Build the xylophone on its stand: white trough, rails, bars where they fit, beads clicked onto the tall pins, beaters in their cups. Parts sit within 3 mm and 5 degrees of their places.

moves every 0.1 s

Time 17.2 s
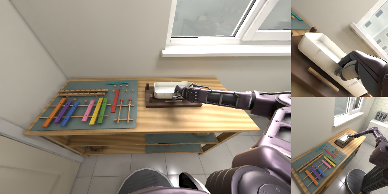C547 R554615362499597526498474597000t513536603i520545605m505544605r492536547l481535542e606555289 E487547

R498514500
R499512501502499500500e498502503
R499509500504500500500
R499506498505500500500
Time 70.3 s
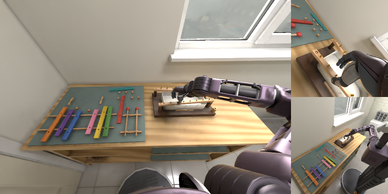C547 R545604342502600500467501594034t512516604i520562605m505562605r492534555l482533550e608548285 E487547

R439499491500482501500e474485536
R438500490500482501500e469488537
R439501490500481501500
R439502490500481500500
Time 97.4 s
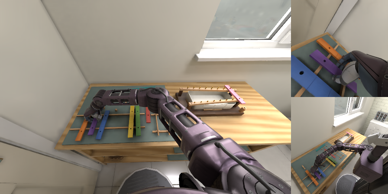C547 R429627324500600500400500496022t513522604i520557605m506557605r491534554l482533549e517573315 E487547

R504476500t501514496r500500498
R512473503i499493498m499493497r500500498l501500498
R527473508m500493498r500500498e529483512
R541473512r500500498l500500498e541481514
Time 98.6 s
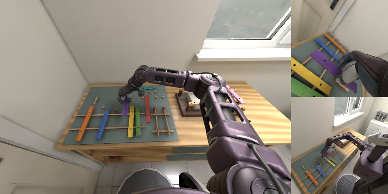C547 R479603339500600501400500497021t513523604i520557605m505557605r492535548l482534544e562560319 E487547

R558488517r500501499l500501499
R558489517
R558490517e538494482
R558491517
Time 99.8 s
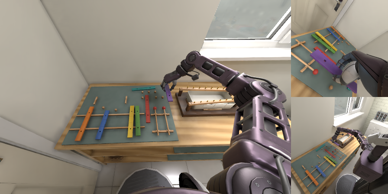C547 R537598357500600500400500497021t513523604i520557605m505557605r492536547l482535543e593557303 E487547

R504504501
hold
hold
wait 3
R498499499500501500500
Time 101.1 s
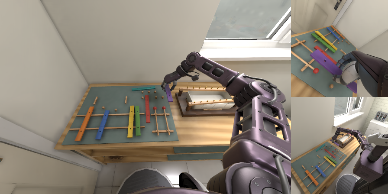C547 R538598358500600500400500497021t513523604i520557605m505557605r492536547l482535543e593557303 E487547

B498489500
B496479500
B494470500
B492462500
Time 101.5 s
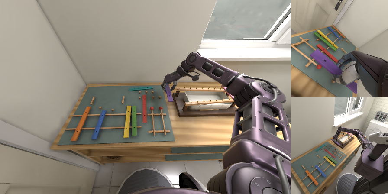C547 R538598358500600500400500497021t513523604i520557605m505557605r492536547l482535543e594557303 E487547

B490455499
B489449499
B488443500
B488440500
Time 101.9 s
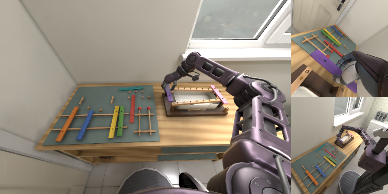C547 R538598358500600500400500497021t513523604i520557605m505557605r492536547l482535543e593557303 E487547

B487437499
B487435499
B487436500
B487437500
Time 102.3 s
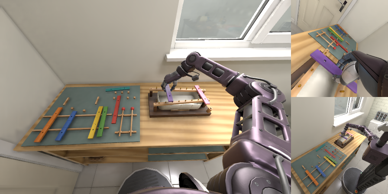C547 R538598358500600500400500497021t513523604i520557605m505557605r492536547l482535543e592557303 E487547

B487438500
B488442499
B489447499
R499499499 B490454499
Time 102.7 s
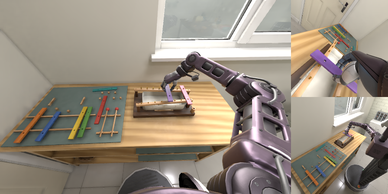C547 R537598357500600500400500497021t513523604i520557605m505557605r492536547l482535543e592557303 E487547

B492460500
B493467500
B495476500
B497485500
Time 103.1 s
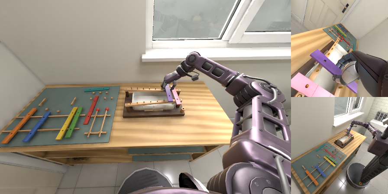C547 R537598357500600500400500497021t513523604i520557605m505557605r492536547l482535543e592557303 E487547

hold
hold
hold
hold
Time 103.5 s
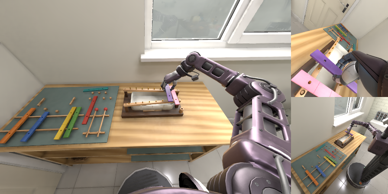C547 R538598357500600500400500497021t513523604i520557605m505557605r492536547l482535543e593557303 E487547

hold
hold
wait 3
R499499499
Rt500513497m500492497
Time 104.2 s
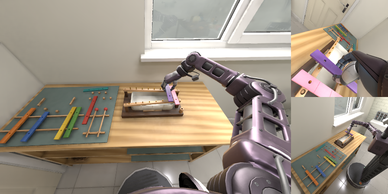C547 R538598357500600500400500497021t513523604i520557605m505557605r492536547l482535543e593557303 E487547

R499501499502500500500
R500504499503499500500
R501508500505499500500
R502509500506498500500
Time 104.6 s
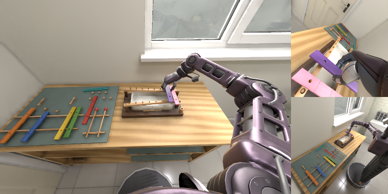C547 R538600358500600503400500496021t512522605i520556605m506556605r492536547l482535543e593558303 E487547

R502510500506499500500
R501509500505499500500
R500509500
R500507499
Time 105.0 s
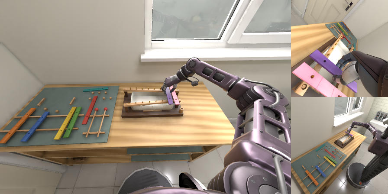C547 R539604358500600510400500495021t512522605i520556605m506556605r492536547l482535543e595560301 E487547

hold
hold
hold
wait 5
Rt502514496m499493497
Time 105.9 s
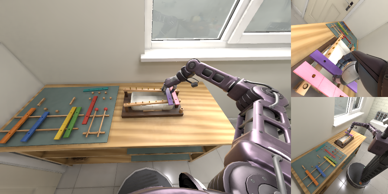C547 R539605358500600510400500495021t512522605i520556605m506556605r492536547l482535543e595560301 E487547

hold
hold
R500501500499500500500
R500502500498500500500
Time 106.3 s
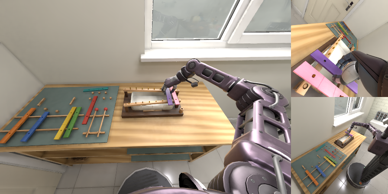C547 R539605358500600509400500495021t513522605i520556605m505556605r492536547l482535543e595560301 E487547

R499503500497500499500
R499504499496500499500
R499504499496500499500
R500504500496500500500
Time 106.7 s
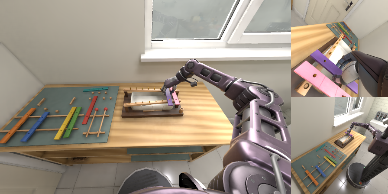C547 R539607358500600505400501495021t513522605i520556605m505556605r492536547l482535543e593561302 E487547

R499504500497500500500
R499503500497500500500
hold
hold
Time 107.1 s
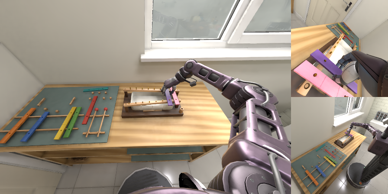C547 R539608358500600500400500495021t513522604i520556605m505556605r492536547l482535543e592562304 E487547

hold
Rt500507498i500497499m500497499
R498499499t500501500i500499500m500499500
R497499499t500498500i500502500m500502500
R497498499t500496500i500504500m500504500
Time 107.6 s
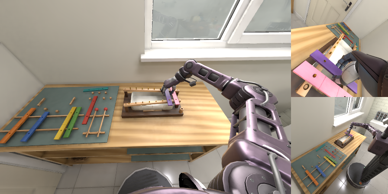C547 R538608358500600500400500495025t513520605i520558605m505558605r492536547l482535543e592562304 E487547

R498492499t500496500i500505500m500504500
R496486498i500502500
R486481494t500498500i500501500r500500501l500499502
R472481489m500501500r500497503l500499503
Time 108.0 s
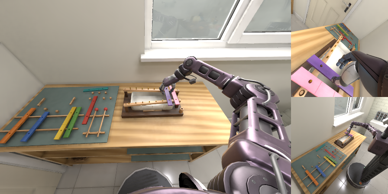C547 R535603357501600501400501495032t512517605i520561605m505561605r492536548l482535544e591560304 E487547

R457484485i500501500r500498505l500498505e493493506
R447489481500501500500r500500504l500500503e488495510
R442494479r500500503l500500503e483497513
R440497478e479498515
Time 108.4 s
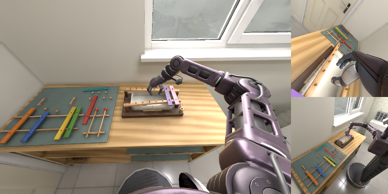C547 R515599350501600501400501496033t512516605i520562605m505562605r492534553l481534548e587558308 E487547

R441498479500501501500r500500502
R441500478r500500502l501499502
R441501478500501501500
R441502478500501500500
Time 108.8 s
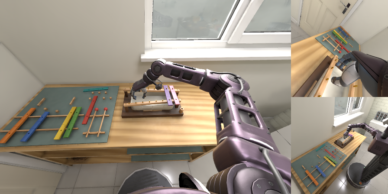C547 R492599342501600500400501497033t512516605i520562605m505562605r492534555l482533550e576558315 E487547

R442503479e461499516
R442505479500501500500e460497514
R442506479500501501500
R442507479
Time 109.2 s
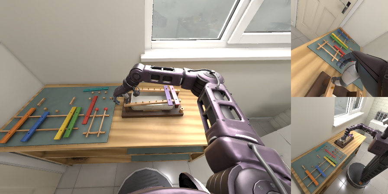C547 R470601334501600500400501498033t512516605i520562605m505562605r492534555l482533550e559557320 E487547

R442508479
R442510478500501501500
R443513479e449505500
R444515479501501500500e447505497
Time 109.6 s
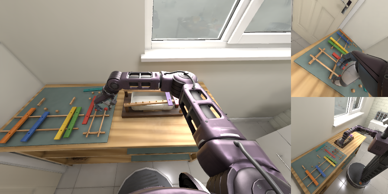C547 R447606326500600499400500499033t512516605i520562605m505562605r492534555l482533550e539560322 E487547

R447517480501501500500e449507493
R452520482e453511490
R462521486
R473522490
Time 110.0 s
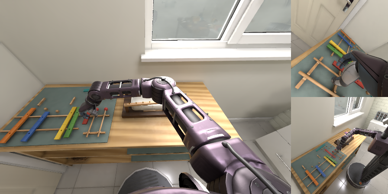C547 R430614320501600500400501500033t512516605i520562605m505562605r492534555l482533550e521563319 E487547

R485518495
R494513497500501501500
R499507499
hold
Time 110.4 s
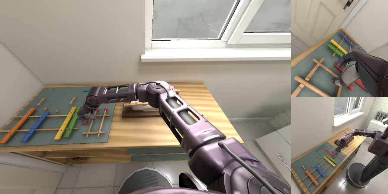C547 R427618319500600500400500501033t512516605i520562605m505562605r492534555l482533550e517567317 E487547

hold
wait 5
B500503500
B502510500
B504521500
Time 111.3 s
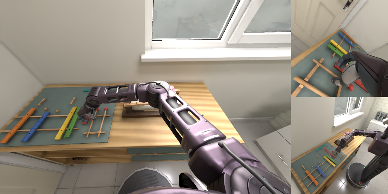C547 R427618319499600500400499501033t512516605i520562605m505562605r492534555l482533550e516567317 E487547

B507533500
R497501499 B509545500
B511553499
B512560499
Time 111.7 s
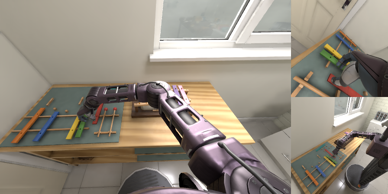C547 R427618319500600500400500501033t512516605i520562605m505562605r492534555l482533550e516567317 E487547

B513565500
B513569500
B513569500
B513568499
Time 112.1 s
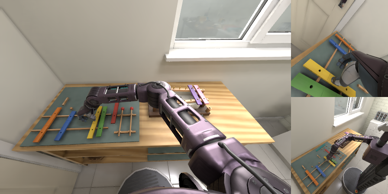C547 R428618319500600500400500501033t512516605i520562605m505562605r492534555l482533550e517567317 E487547

B513564499
B511558500
B510551500
B508543500
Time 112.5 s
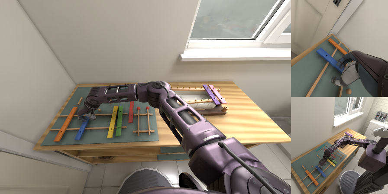C547 R428618319500600500400500501033t512516605i520562605m505562605r492534555l482533550e517567317 E487547

B506532500
B504520500
hold
R503499500
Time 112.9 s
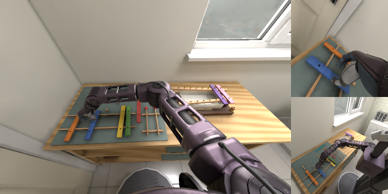C547 R428619319500600500400500501033t512516605i520562605m505562605r492534555l482533550e518567317 E487547

hold
hold
hold
hold
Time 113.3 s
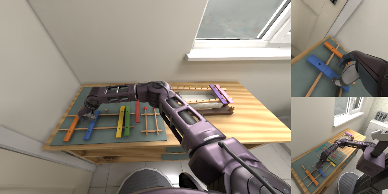C547 R428618319500600500400500501033t512516605i520562605m505562605r492534555l482533550e517567317 E487547

hold
hold
hold
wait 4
R499506499
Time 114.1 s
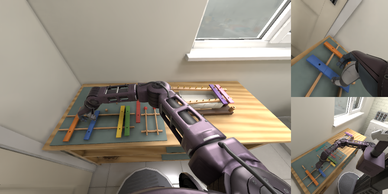C547 R428618319500600500400500501033t512516605i520562605m505562605r492534555l482533550e517567317 E487547

R497514499
R497520499e496516495
R497522499e496521493
R498518498e498518494
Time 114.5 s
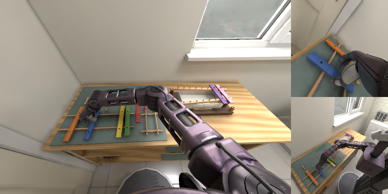C547 R427625319500600500400500501033t512516605i520562605m505562605r492534555l482533550e516572315 E487547

R499512498501500500500e499511496
R500506499
hold
hold
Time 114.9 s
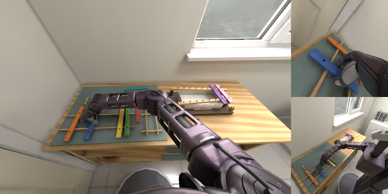C547 R426629319500600500400500501033t512516605i520562605m505562605r492534555l482533550e515575314 E487547

hold
Rt500506500i500496500m500496500
R500500499
Ri500496500m500496500
Rt500505500i500496500m500496500
Rt500500499i500496500m501500500
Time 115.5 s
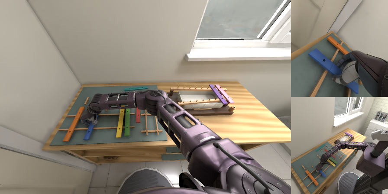C547 R426629319500600500400500501023t512521605i520558605m505558605r492534555l482533550e515575314 E487547

R500499499t500503499i500499500m500499500
R500493499t501508498i499498499m500497499r500500499l500500499
R501485500t501514497i499496499m500494498r500500497l500500498
R504478501t501514497i499495499m500494498
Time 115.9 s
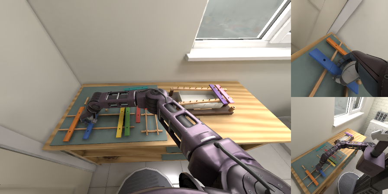C547 R427625319500600500400500501022t513523604i520558605m505558605r492534553l482533549e516574315 E487547

R510474503i500494499m500493498l501500498
R524473507i499493498r500500498l501500498
R538474512r500500498
R549477516500499500500i499493498r500500498l500500498
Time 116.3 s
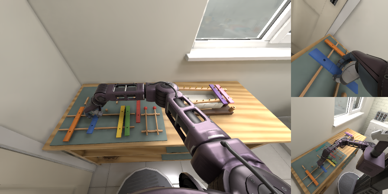C547 R437615323500600501400500501021t513523604i519557605m506557605r492533551l483533547e525569319 E487547

R553480517e552488510
R555483517r500500498l500500498e552486507
R554484517499499499500
R555485517
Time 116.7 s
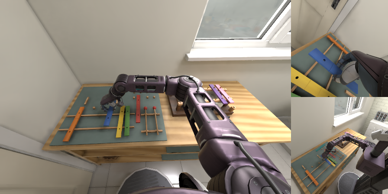C547 R458608330500600500400500500021t513523605i520557605m506557605r492533549l482533545e545564322 E487547

R555485518r499501499l500501499
R556487518500499500500
R555488518
R555489518500499499500
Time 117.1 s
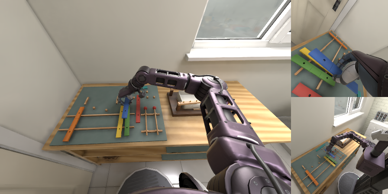C547 R480603337499600501400499499021t513523605i520557605m506557605r491534548l482534544e564562319 E487547

R555489518500499499500r500501499l500501499
R556489518e538493484
R556490518500499499500e534492484
R555490518e530493484
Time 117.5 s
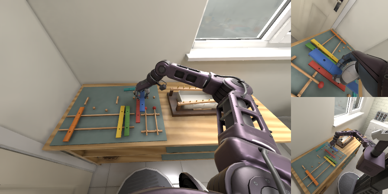C547 R502600345500600501400500497021t513523605i520557605m506557605r492535547l482535543e579560313 E487547

R555492518500499500500e528496483
R556493518499499500500
R556494518
R553495517500499499500
